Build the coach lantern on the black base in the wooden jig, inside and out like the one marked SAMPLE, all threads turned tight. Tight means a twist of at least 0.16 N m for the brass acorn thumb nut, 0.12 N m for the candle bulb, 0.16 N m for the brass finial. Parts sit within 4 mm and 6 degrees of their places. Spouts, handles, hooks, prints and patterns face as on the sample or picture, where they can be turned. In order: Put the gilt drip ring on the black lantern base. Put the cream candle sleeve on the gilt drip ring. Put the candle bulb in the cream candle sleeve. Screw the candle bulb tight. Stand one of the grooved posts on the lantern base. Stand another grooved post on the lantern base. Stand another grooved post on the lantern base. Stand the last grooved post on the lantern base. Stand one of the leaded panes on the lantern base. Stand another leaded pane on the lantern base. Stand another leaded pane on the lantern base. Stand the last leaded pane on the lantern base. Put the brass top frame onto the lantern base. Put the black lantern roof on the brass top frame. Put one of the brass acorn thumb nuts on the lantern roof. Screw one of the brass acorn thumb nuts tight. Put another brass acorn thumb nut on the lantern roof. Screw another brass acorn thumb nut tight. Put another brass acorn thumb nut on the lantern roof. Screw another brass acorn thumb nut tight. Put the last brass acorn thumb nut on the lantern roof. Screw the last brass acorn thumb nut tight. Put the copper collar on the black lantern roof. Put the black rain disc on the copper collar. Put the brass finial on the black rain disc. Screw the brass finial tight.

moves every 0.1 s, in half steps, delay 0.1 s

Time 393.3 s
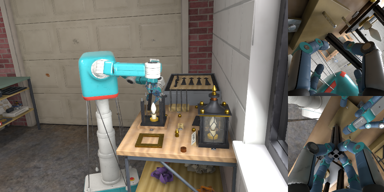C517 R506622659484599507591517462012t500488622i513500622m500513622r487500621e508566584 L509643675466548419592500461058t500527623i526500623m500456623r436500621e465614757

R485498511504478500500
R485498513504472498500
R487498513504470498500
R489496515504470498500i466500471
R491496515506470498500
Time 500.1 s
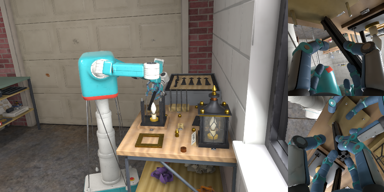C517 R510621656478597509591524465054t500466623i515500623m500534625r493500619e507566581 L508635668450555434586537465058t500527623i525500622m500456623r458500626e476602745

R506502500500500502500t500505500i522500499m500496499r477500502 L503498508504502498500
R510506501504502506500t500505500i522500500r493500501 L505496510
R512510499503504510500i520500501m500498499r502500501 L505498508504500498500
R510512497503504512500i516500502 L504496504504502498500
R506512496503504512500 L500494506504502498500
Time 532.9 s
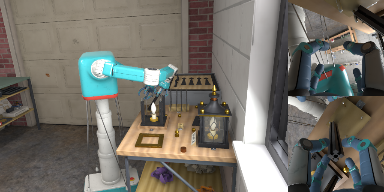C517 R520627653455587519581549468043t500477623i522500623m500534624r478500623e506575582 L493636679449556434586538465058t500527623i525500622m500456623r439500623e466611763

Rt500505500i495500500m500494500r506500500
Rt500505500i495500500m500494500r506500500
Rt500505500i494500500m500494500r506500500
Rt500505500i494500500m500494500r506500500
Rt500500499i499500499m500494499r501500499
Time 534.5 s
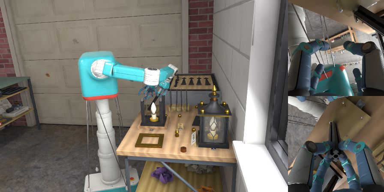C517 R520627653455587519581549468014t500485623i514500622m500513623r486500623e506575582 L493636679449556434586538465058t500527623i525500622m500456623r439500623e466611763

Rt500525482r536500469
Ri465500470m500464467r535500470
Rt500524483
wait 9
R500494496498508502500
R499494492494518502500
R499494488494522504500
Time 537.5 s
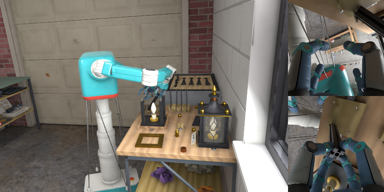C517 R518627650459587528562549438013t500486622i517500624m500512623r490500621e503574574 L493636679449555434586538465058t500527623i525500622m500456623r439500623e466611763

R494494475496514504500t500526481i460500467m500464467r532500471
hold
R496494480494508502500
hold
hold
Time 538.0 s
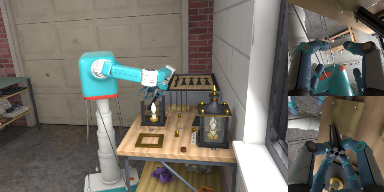C517 R517627650461587530558549435013t500485622i518500624m500512623r491500621e502574571 L493636679449555434586538465058t500527623i525500622m500456623r439500623e466611763

R501496488498490502500
R504496496500476500500
R506494504500470500500
R505494508502468500500
R507494513504466498500
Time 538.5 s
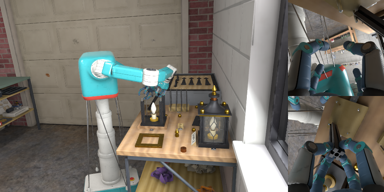C517 R519627652456587524570549448013t500486622i517500624m500512623r490500621e504575576 L493636679449556434586538465058t500527623i525500622m500456623r439500623e466611763

R507494517504466498500
R509494519504464498500i463500469
R508492523506464496500
R510492525506464496500t500524482i467500473r535500469
R512494527506468496500
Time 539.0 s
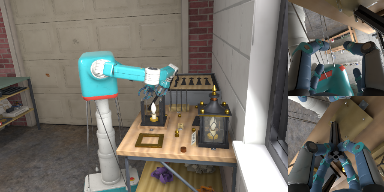C517 R520627655452587513583550474012t500487621i512500622m500512623r487500622e507575587 L492636678449556434586538465058t500527623i525500622m500456623r439500623e466611763

R510492525506478496500
R509492519t500525482i466500471
hold
hold
R505494510504508498500e500492494
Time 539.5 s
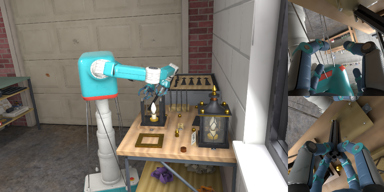C517 R520627656451587507586550485012t500486622i511500621m500512623r485500623e508575592 L492636678449556434586538465058t500527623i525500622m500456623r439500623e466611763

R504494502504516498500
R502494496502520498500
R501494492502522498500
R499494490502522498500
R497494486502520498500i465500469r534500471
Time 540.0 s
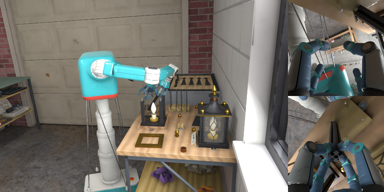C517 R520627654453587515583549472011t500487621i512500622m500512623r488500622e507574586 L492636679449556434586538465058t500527623i525500622m500456623r439500623e466611763

R497496482502520500500
R496496480502522500500
R496496476500522500500
R494496471498524500500
R494498469498524500500
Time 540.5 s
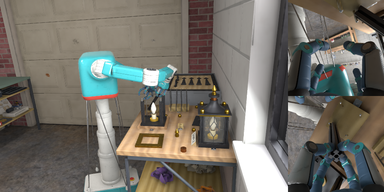C517 R519627652457587525577549459012t500487621i513500622m500512623r488500622e504575577 L493636679449555434586538465058t500527623i525500622m500456623r439500623e466611763

R496498470498520502500r535500470
R501498484496500502500
R508498499496478502500
R513498511496466502500
R515498519496464500500
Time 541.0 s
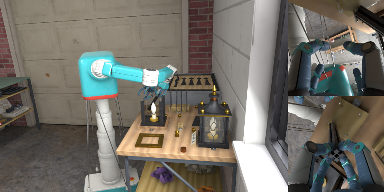C517 R519627652456587524578550462012t500487621i513500622m500512623r488500622e504575576 L492636679449556434586538465058t500527623i525500622m500456623r439500623e466611763

R518498525498462498500i466500470
R518498527500466498500
R511498511500492498500
R503498490502522498500
R498498478502536498500
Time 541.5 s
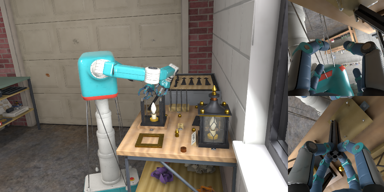C517 R520627654452587513584550476012t500487621i512500622m500512623r486500623e508575589 L492636679449556434586538465058t500527623i525500622m500456623r439500623e466611763

R494498469502540498500
R491498463500540498500
R491498461500536500500i465500470r534500471
R500498478498510502500
R508500499496482502500i463500469r534500470
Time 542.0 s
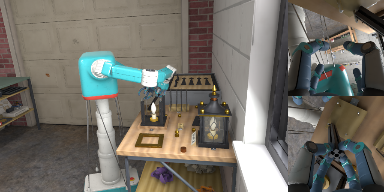C517 R519627650460587529573550453012t500487622i515500623m500512623r489500622e503575573 L493636679449555434586538465058t500527623i525500622m500456623r439500623e466611763

R513500511496466500500
R515498519498462500500
R518498527498462500500i466500470
R518498527498466498500
R511498511500492498500
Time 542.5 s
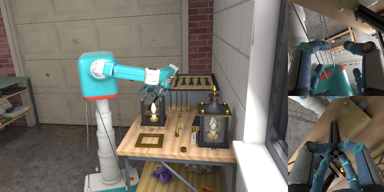C517 R521627655452587513583550477012t500487621i512500622m500512623r487500622e507576586 L492636678449556434586538465058t500527623i525500622m500456623r439500623e466611763

R503498490502522498500
R498498478502538498500
R494498469502540498500e481494432
R491498463500540498500
R489498461500536500500i465500470r534500471
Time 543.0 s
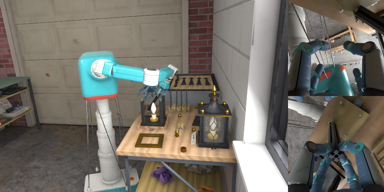C517 R520627652457587524577550460012t500487621i513500622m500512623r488500622e505575579 L493636679449555434586538465058t500527623i525500622m500456623r439500623e466611763

R498500478498510500500
R508500499496480502500r534500470
R513500513496466502500
R515498519498464500500
R518498525498462498500
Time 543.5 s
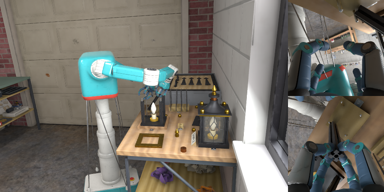C517 R520627653455587520580550467011t500487621i513500622m500512623r488500622e505575580 L492636679449556434586538465058t500527623i525500622m500456623r439500623e466611763

R518498529498466498500
R513498513500488498500i466500472r536500469
R508498497502514498500i466500470
R505498486502528498500
R503498480502528498500
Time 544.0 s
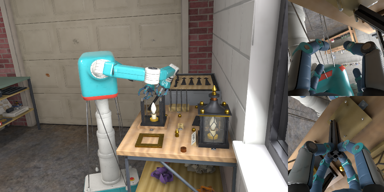C517 R521627654452587515583550474011t500487621i512500622m500512623r487500622e507575587 L492636678449556434586538465058t500527623i525500622m500456623r439500623e466611763

R503498484502518498500m500464468r534500471
R505498488
hold
hold
R507502484
R510506479
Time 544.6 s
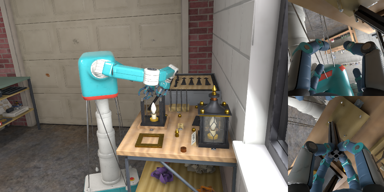C517 R520627653455587521580550467011t500487621i513500622m500512623r488500622e506575581 L492636679449556434586538465058t500527623i525500622m500456623r439500623e466611763

R510510475
R512514473r535500469
R516514479
R521514490
R522514500
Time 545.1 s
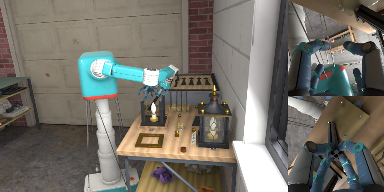C517 R521628652454586522580550467011t500487621i513500622m500512623r488500622e505576581 L492636679449556434586537465058t500527623i525500622m500456623r439500623e466611763

R524512504
R520512496
R517514487
R517514485
hold
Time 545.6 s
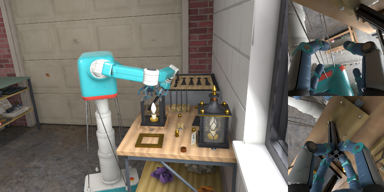C517 R521628653454586521580550467011t500487621i513500622m500512622r487500622e506576582 L492636679449556434586537465058t500527623i525500622m500456623r439500623e466611763

hold
R517514481
R516516475
R514516471
R514516469
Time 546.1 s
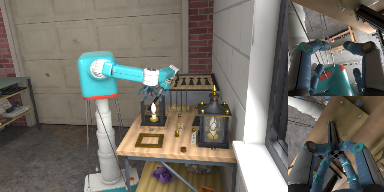C517 R521628652454586522580551467011t500487621i513500622m500512622r488500622e506576581 L492636679449556434586537465058t500527623i525500622m500456623r439500623e466611763

R518518477
R523518490
R526518498
R528518504
R524516496
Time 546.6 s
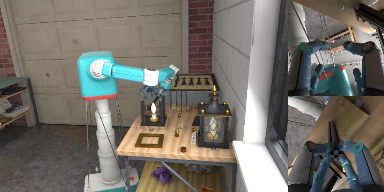C517 R521628653454586521580551467011t500487621i513500622m500512622r487500622e506576583 L491636679449556434586537465058t500527623i525500622m500456623r439500623e466611763

R519516483
R516516473
R513516467
R516516477
R521516490
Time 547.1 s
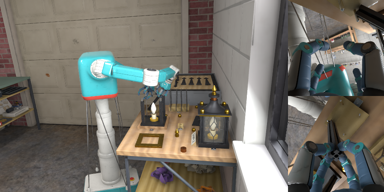C517 R522628652454586522580551467011t500487621i513500622m500512623r488500622e505576581 L492636679449556434586537465058t500527623i525500622m500456623r439500623e466611763

R524514500
R526514506
R522514498
R517514485
R512514473
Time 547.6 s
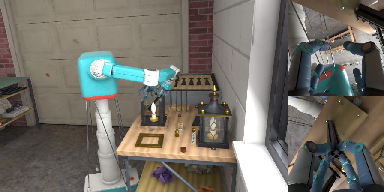C517 R522629653454586521580551467011t500487621i513500622m500512623r487500622e506577584 L492636679449556434586537465058t500527623i525500622m500456623r439500623e466611763

R510514469
R514514477
R519514489
R522514500
R524514504
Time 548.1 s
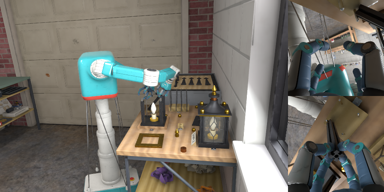C517 R522629652454586521580551467011t500487621i513500622m500512623r487500622e506577582 L492636679449556434586537465058t500527623i525500622m500456623r439500623e466611763

R520514496
R517514485
R517514485
R517514485
hold
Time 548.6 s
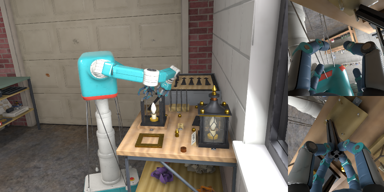C517 R523629652454586521580551467011t500487621i513500622m500512623r487500622e506577583 L492636679449556434586537465058t500527623i525500622m500456623r439500623e466611763

hold
R517508487
R515504487498502500500
R515500489498502502500
R513496491500502502500
R513490491500502502500
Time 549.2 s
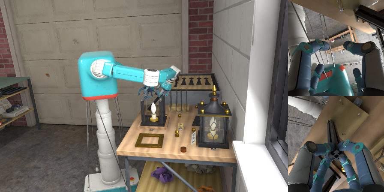C517 R522629652452585521579552468011t500487621i513500622m500512623r488500622e506577583 L492636679449556434586538465058t500527623i525500622m500456623r439500623e466611763

R513486491500502502500
hold
hold
R507486486500506498500
R501482480500510498500
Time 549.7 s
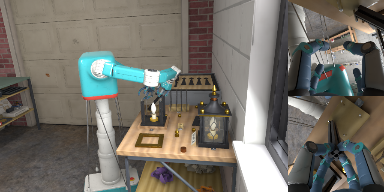C517 R522629652450584521578554468011t500487621i513500622m500512623r488500622e506577583 L492636679449556434586538465058t500527623i525500622m500456623r439500623e466611763

R498480478500510498500
R498480478498508498500
R507482490498500500500
R514486505498490500500
R519486515500484500500
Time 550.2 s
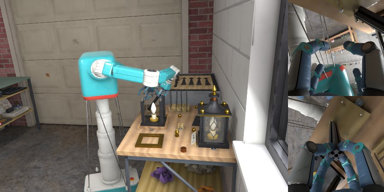C517 R521628651451584523577554465012t500487621i513500622m500512623r488500622e505577580 L493636679449556434586538465058t500527623i525500622m500456623r439500623e466611763

R519484517500484500500
R512484503500498498500
R503482484502512498500
R498484472502518498500e489486453
R500484470500518498500
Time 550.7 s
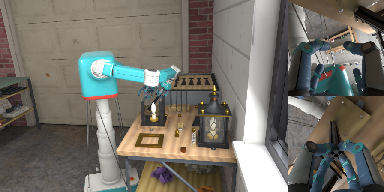C517 R521628652450584521578554468011t500487621i513500622m500512623r488500622e506577583 L492636679449556434586538465058t500527623i525500622m500456623r439500623e466611763

R505484486500504500500
R514486503500490500500
R519486513500484500500
R519484517500486498500
R510482503500498498500
